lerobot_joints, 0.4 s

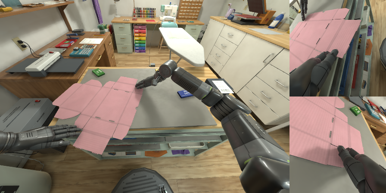R joints 75 33 -61 84 71 -71 -4, 596 -122 9, -6 -6 -100, 68 73 -9, 29, tips 55 104 74, 27 143 97, 4 154 102, -18 145 97, -39 121 88. L joints 41 104 -47 132 103 -45 -29, 319 335 14, -7 12 -99, -57 81 14, 29, tips 55 -104 75, 27 -143 97, 4 -153 103, -18 -145 97, -40 -121 88. Torso joints 186. Base. Head -9 39. Camera 156 -12 467, 66 -12 -74, -16 -99 3
{"right_j1.pos": 75.4, "right_j2.pos": 33.3, "right_j3.pos": -60.7, "right_j4.pos": 84.3, "right_j5.pos": 70.5, "right_j6.pos": -70.7, "right_j7.pos": -3.9, "right_grip.pos": 31, "right_thumb_x.pos": 55.3, "right_thumb_y.pos": 104.1, "right_thumb_z.pos": 74.1, "right_index_x.pos": 26.6, "right_index_y.pos": 143.3, "right_index_z.pos": 97.1, "right_middle_x.pos": 4.5, "right_middle_y.pos": 153.7, "right_middle_z.pos": 102.2, "right_ring_x.pos": -18.0, "right_ring_y.pos": 145.3, "right_ring_z.pos": 97.3, "right_little_x.pos": -39.4, "right_little_y.pos": 120.9, "right_little_z.pos": 87.9, "left_j1.pos": 40.5, "left_j2.pos": 103.5, "left_j3.pos": -46.5, "left_j4.pos": 131.8, "left_j5.pos": 103.1, "left_j6.pos": -45.1, "left_j7.pos": -29.1, "left_grip.pos": 30, "left_thumb_x.pos": 55.4, "left_thumb_y.pos": -103.9, "left_thumb_z.pos": 74.7, "left_index_x.pos": 26.7, "left_index_y.pos": -143.0, "left_index_z.pos": 97.3, "left_middle_x.pos": 4.4, "left_middle_y.pos": -152.9, "left_middle_z.pos": 102.7, "left_ring_x.pos": -18.0, "left_ring_y.pos": -145.2, "left_ring_z.pos": 97.5, "left_little_x.pos": -39.6, "left_little_y.pos": -120.7, "left_little_z.pos": 88.1, "t1.pos": 186.2, "forward.pos": 0.0, "left.pos": 0.0, "turn_left.pos": 0.0, "pan.pos": -9.1, "tilt.pos": 38.8}

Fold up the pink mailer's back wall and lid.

{"right_j1.pos": 77.1, "right_j2.pos": 34.8, "right_j3.pos": -58.5, "right_j4.pos": 89.3, "right_j5.pos": 73.1, "right_j6.pos": -73.1, "right_j7.pos": -2.9, "right_grip.pos": 30, "right_thumb_x.pos": 55.3, "right_thumb_y.pos": 104.1, "right_thumb_z.pos": 74.1, "right_index_x.pos": 26.4, "right_index_y.pos": 142.6, "right_index_z.pos": 97.8, "right_middle_x.pos": 4.2, "right_middle_y.pos": 155.1, "right_middle_z.pos": 99.8, "right_ring_x.pos": -17.8, "right_ring_y.pos": 144.7, "right_ring_z.pos": 98.1, "right_little_x.pos": -40.0, "right_little_y.pos": 123.1, "right_little_z.pos": 84.9, "left_j1.pos": 47.8, "left_j2.pos": 108.6, "left_j3.pos": -48.9, "left_j4.pos": 127.7, "left_j5.pos": 115.2, "left_j6.pos": -48.4, "left_j7.pos": -38.2, "left_grip.pos": 30, "left_thumb_x.pos": 55.4, "left_thumb_y.pos": -104.1, "left_thumb_z.pos": 74.8, "left_index_x.pos": 26.7, "left_index_y.pos": -143.1, "left_index_z.pos": 97.1, "left_middle_x.pos": 3.4, "left_middle_y.pos": -152.5, "left_middle_z.pos": 102.9, "left_ring_x.pos": -17.8, "left_ring_y.pos": -144.6, "left_ring_z.pos": 98.1, "left_little_x.pos": -40.2, "left_little_y.pos": -123.0, "left_little_z.pos": 85.0, "t1.pos": 186.6, "forward.pos": 0.0, "left.pos": -0.1, "turn_left.pos": 0.0, "pan.pos": -9.1, "tilt.pos": 38.8}
